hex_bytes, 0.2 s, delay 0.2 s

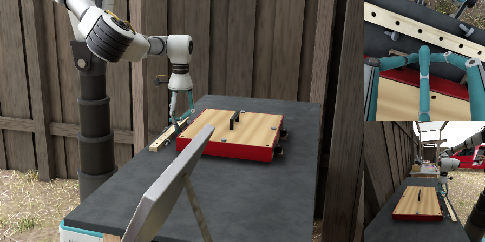R -4 483 1462, 0 100 0, 48 0 88, 31, tips 0 -16 200, 14 9 200, 29 -17 160. Base. Camera 521, 0 30 96, 100 0 0

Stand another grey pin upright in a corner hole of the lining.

7998156A080A8009E3D6C8008008007F77D77E9800800800800800800
